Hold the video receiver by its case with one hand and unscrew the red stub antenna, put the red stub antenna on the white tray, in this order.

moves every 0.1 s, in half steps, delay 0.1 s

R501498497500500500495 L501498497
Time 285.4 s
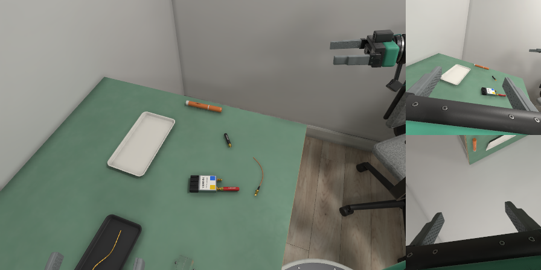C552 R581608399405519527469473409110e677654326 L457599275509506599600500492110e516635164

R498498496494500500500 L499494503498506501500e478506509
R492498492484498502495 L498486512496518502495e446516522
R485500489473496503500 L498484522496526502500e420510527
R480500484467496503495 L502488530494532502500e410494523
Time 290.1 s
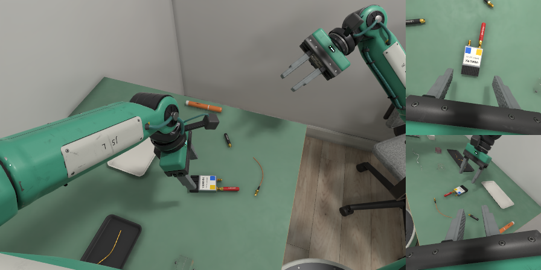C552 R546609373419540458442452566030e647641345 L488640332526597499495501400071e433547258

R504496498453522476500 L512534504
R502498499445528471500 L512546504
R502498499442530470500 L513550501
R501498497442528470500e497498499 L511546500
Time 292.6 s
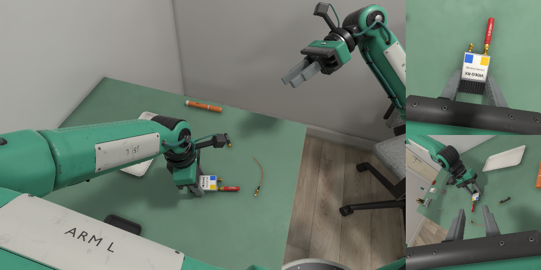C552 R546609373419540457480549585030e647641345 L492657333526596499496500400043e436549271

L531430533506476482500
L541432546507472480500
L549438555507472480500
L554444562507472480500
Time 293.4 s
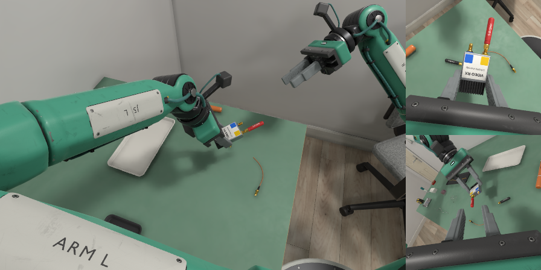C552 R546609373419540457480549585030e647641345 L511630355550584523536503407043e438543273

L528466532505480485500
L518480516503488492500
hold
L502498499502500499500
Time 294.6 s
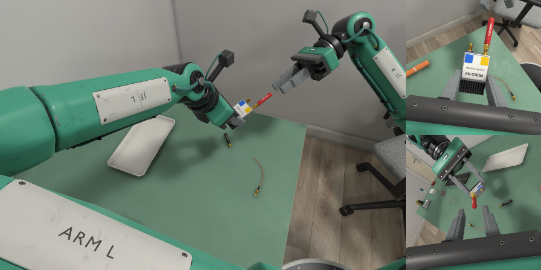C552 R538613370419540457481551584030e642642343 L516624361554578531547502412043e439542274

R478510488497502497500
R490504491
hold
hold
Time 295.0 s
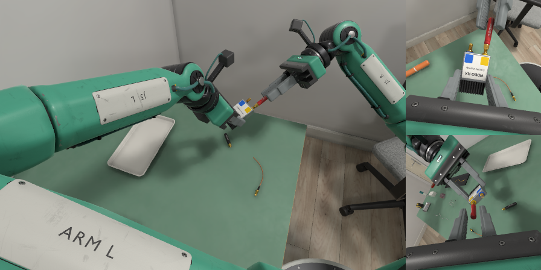C552 R533616368420541457482553583022e640643343 L516624361554578531547502412043e439542274

R502498499500500500478
hold
hold
R504498498
hold
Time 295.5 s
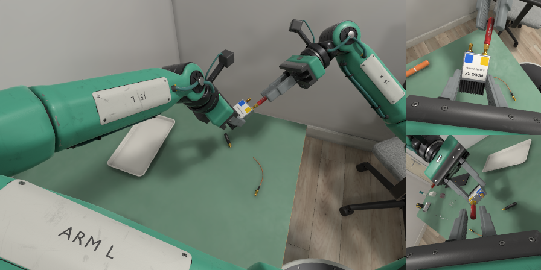C552 R533616368420541457482553583022e640643343 L516624361554578531547502412043e439542274

hold
hold
hold
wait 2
R502498499537482521500e494504496
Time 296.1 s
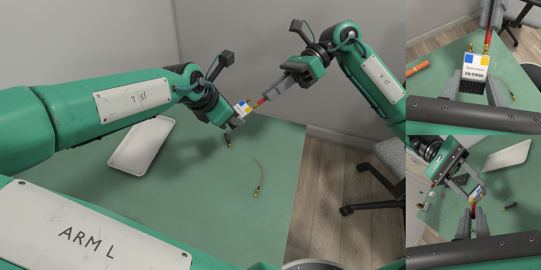C552 R533616368420541457483554583009e640643343 L516624361554578531548502412043e439542274

R502498499574462543500
R501498497585456549500
R504498498587458548500
R504498498587458548500e500500500
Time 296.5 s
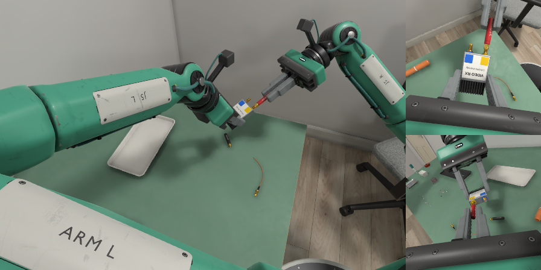C552 R533616368419540456451497587009e640643343 L516624361554578531548502412043e439542274

R502498499587456548500
R502498499587456548500
R502498499587456548500
R502498499587456548500e497500499
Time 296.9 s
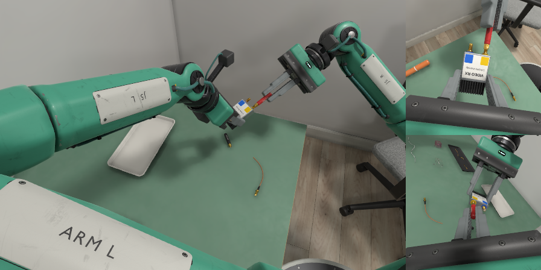C552 R533616368420540456442430542009e641642344 L516624361554578532548502412043e439542274

R502498499587456548500
R501498497587456548500
R501498497587458548500
R502498499588456550500e497502499
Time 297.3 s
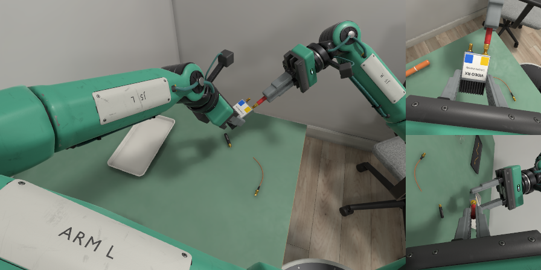C552 R533616368420541456471409469009e641642344 L516624361554578532548502412043e439542273

R502498499587456548500 L504498498500502500500
R502498499587456548500
R501498497587456548500e497498499
R501498497587456548500 L503498497e500506504
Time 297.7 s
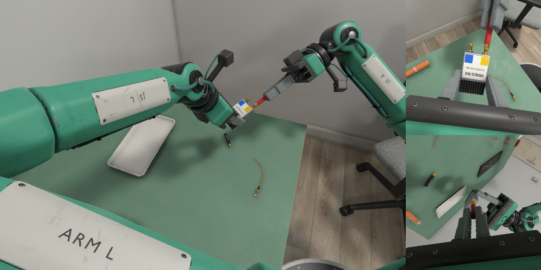C552 R534616368420541457519449416009e641642344 L516624361555578531548502412043e438543273

R501498497587456548500 Le499506503
R501498497587456548500
R502496499587456548500
R502498499587456548500
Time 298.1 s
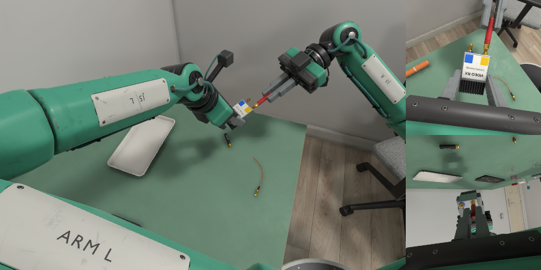C552 R534616368419540457554522419009e642642344 L516624361555578531547502412043e438543273

R502498499587456548500e495500498
R502498499587456548500
R502498499587456548500
R504498498587456548500
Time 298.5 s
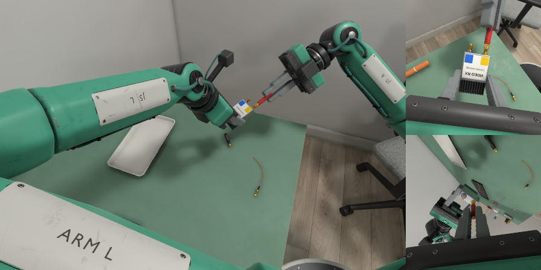C552 R534616368419540457556575466009e642642344 L516624361555578531547502412043e438543273

R504496498587456548500e497500499
R504496498587456548500
R504496498581460544500
R504498498548476527500
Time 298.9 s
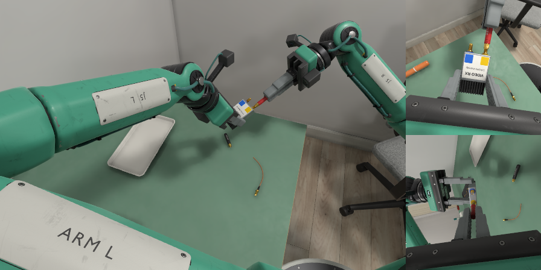C552 R534616368419540457518587547009e642642344 L516624361555578531547502412043e438543274

R504498500517490510500
hold
hold
R504498498498502501511
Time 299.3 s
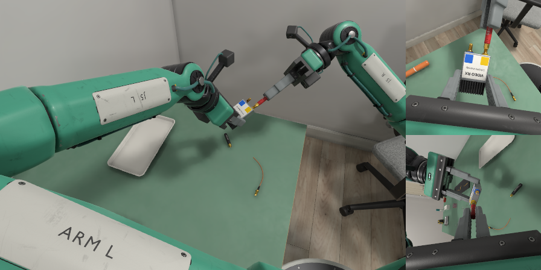C552 R534616368420540457507580560009e642641344 L516624361554578531547502412043e438543274

hold
R504498498500500500500
hold
R502498499494502496500
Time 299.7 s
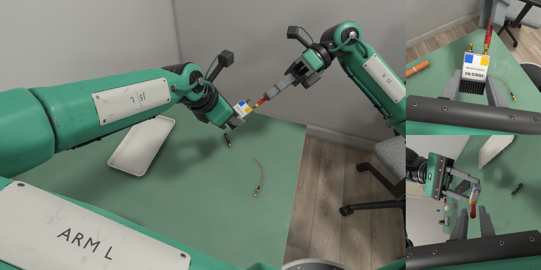C552 R534616368419540457508580560020e642642344 L516624361555578531547502412043e438543273

R501498497463518479500e494500500
R501498497430536462500
R503498497416542455500
R504498498413544452500e496500500
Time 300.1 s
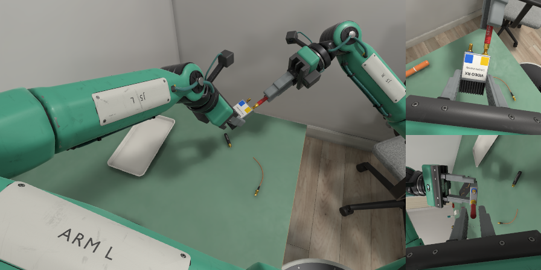C552 R534616368419540457527590533020e642642344 L516624361555578531547502412043e438543273

R502498499413544452500
R501498497413544454500
R502498499413544454500e496500500
R502498499413544452500
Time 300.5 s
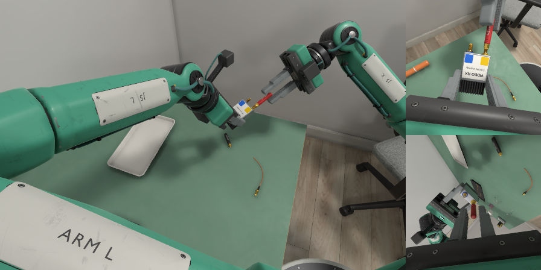C552 R534616368419540457558566452020e642642344 L516624361555578531547502412043e438543273

R501498497413544452500
R503498497413544454500e497502497
R504498498413544454500
R502498499413544452500
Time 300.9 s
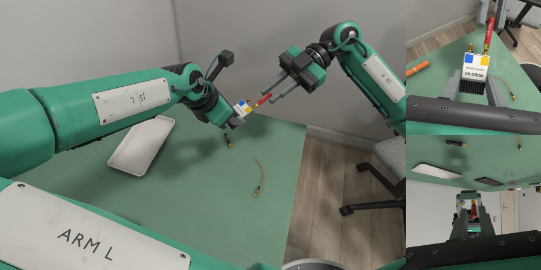C552 R534616368419540457546496411020e642642344 L516624361555578531547502412043e438543273

R502498499413544452500e496500500
R501498497413544452500
R501498497413544452500
R502498499413544454500e497500499
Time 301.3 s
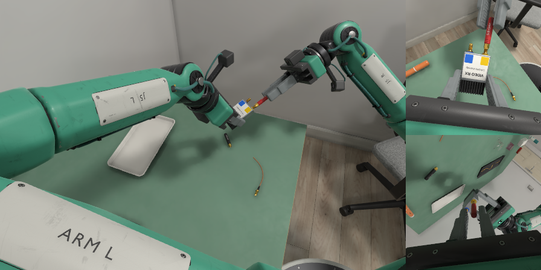C552 R534616368420540456509436424020e641642344 L516624361555578531547502412043e438543273

R504498498413544454500
R503498497413544452500
R501498497413544452500e493500499
R502498499413544452500
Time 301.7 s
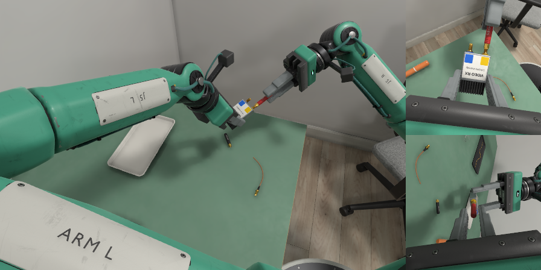C552 R534616368419540457463409484020e642642344 L516624361555578531547502412043e438543273

R502498499413544452500
R504498498413544452500e496502500
R503498497413542454500
R501498497413542454500
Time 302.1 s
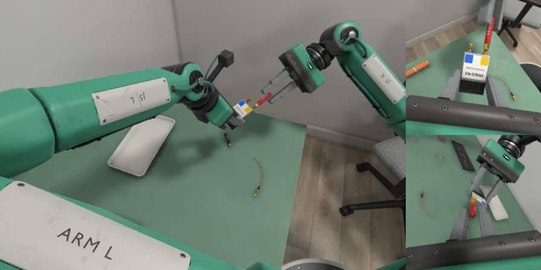C552 R534616368419540457441449563020e641643343 L516624361554578531547502412043e438543273

R502498499413544452500e496498500
R502498499413544452500
R501498497413544452500
R504498498419540456500e493502499
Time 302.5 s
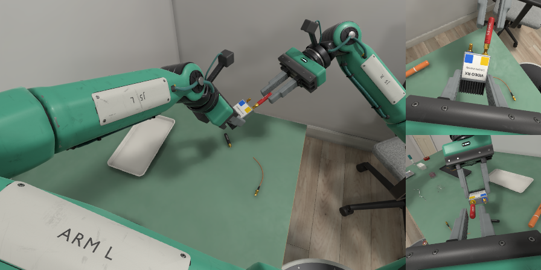C552 R533616368419540457463522590020e640643343 L516624361555578531547502412043e438543273

R504498498450524473500
hold
hold
R501498497500500500480
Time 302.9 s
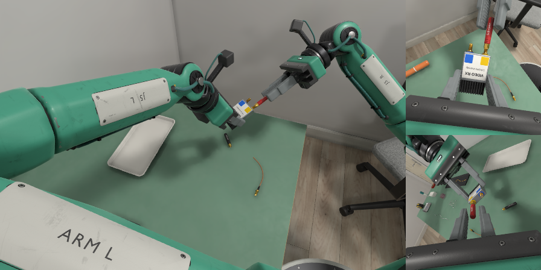C552 R534616368419540456482554582020e640643343 L516624361555578531547502412043e438543273

hold
hold
hold
R504498498508496503500
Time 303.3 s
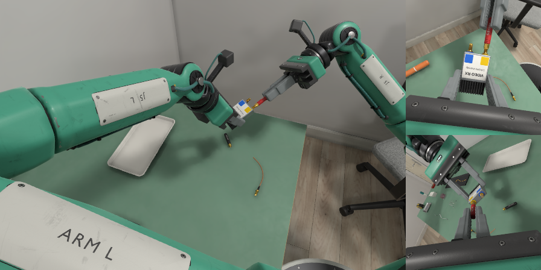C552 R533616368419540456482554582009e640643343 L516624361554578531548502412043e438543273

R504498498539482521500
R504498498570466538500
R502498499584458545500
R502498499587456548500e496498502
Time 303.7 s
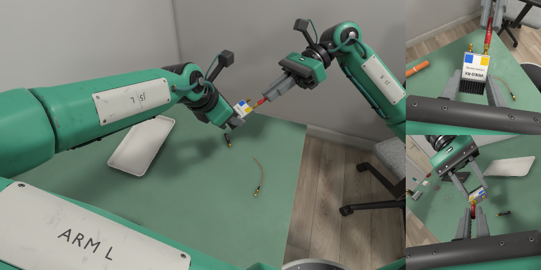C552 R534616368419540457464525590009e640643343 L516624361554578531547502412043e438543273

R502498499587456548500
R502498499587456548500
R504498498587456548500e500500500
R504498498587458548500
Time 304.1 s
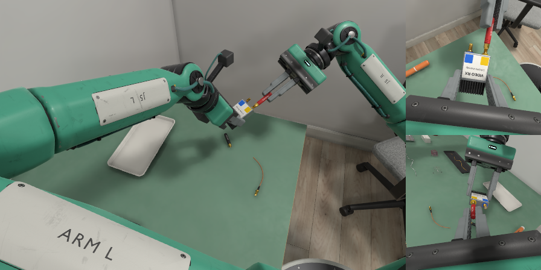C552 R533616368420540456441452565009e641642344 L516624361554578531548502412043e438543273

R502498499587456548500
R502498499587456548500
R502498499587456548500e497500499
R502498499588456550500
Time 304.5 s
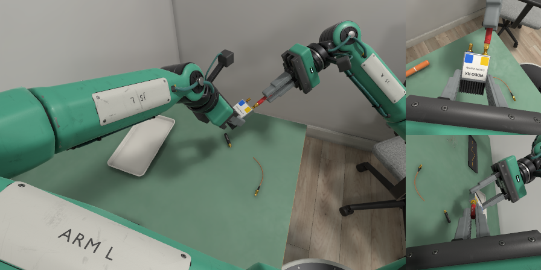C552 R534616368420540456456410497009e641642344 L516624361554578531548502412043e438543273

R502498499588456550500
R502498499587456548500
R502496499587458548500e496500500
R502496499587458548500
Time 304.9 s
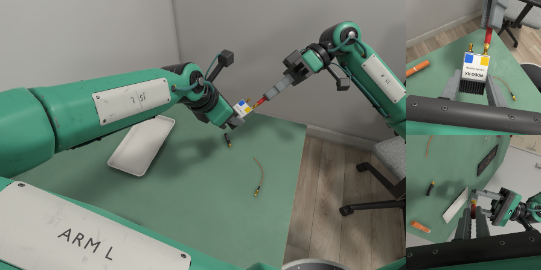C552 R534616368420540456501428431009e642642344 L516624361554578531548502412043e438543273

R501498497587456548500
R502498499587456548500
R502498499587456548500e495500498
R502498499587456548500
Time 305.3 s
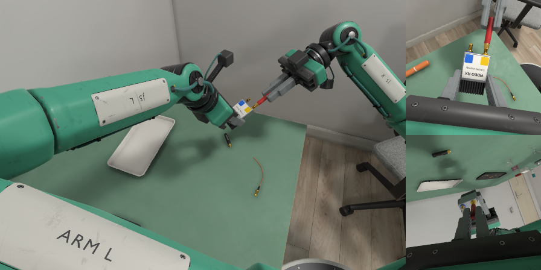C552 R534616368419541457548503412009e642642344 L516624361555578531548502412043e438543273

R501498497587456548500
R502498499587456548500
R504496498587456548500e496500500
R504496498587456548500
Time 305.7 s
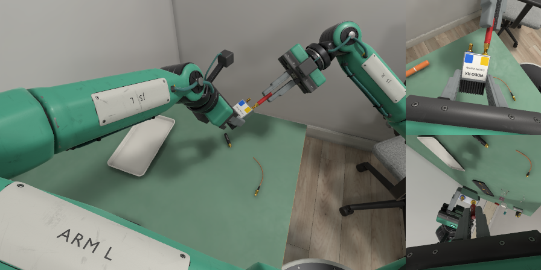C552 R534616368419540457559563449009e642642344 L516624361555578531548502412043e438543273

R504498498587456548500
R504498500587456548500
R504496500587456548500e496500502
R504496500581460544500
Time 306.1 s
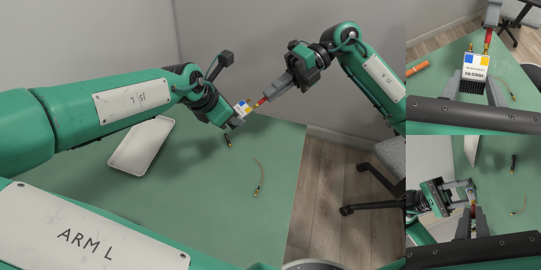C552 R534616368419540457529591530009e642642344 L516624361555578531547502412043e438543273

R504496498550474527500
hold
R504498500
R504498500501500502500
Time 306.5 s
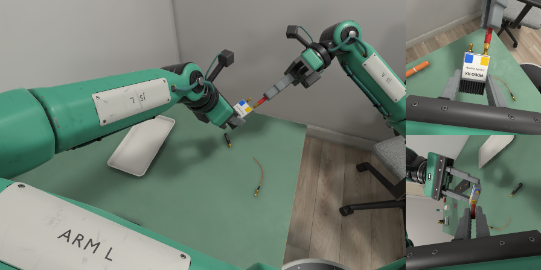C552 R534615368420541457508580560009e642642344 L516624361555578531548502412043e438543273

hold
hold
R504498498497500499511
hold
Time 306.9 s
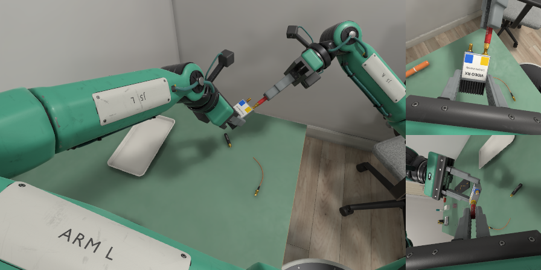C552 R534616368419540457507579560009e642642344 L516624361555578531548502412043e438543273

R504496498500500500500
hold
R502498499495504498500
R502500499464520481500
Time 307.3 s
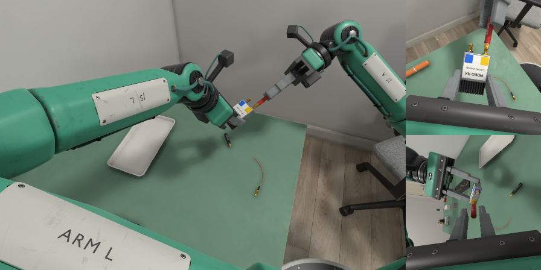C552 R534615368419540456508580559020e642642344 L516624361555578531547502412043e438543273

R502498499429536460500e495500498
R503498497415542453500
R501498497413544454500
R502498499413544454500
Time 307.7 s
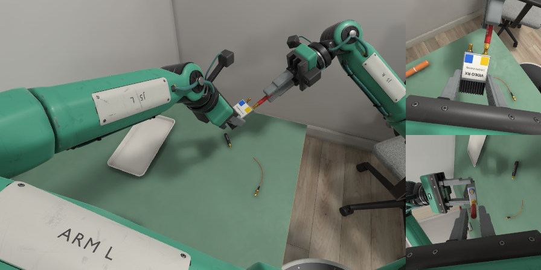C552 R534615368420541457538591515020e642642344 L516624361555578531547502412043e438543273

R504498498413544452500e496500500
R504498498413544452500
R501498497413544454500
R501498497413544454500
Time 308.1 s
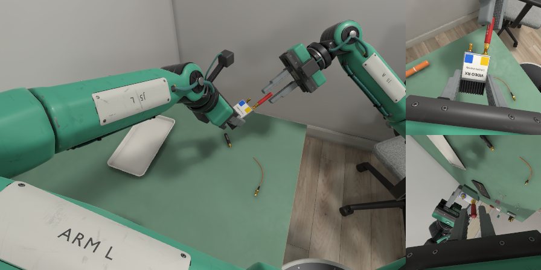C552 R534615368420541457559558444020e642642344 L516624361555578531547502412043e438543273

R502498499413544452500e495502498
R502498499413544452500
R501498497413544454500
R503498497413544454500
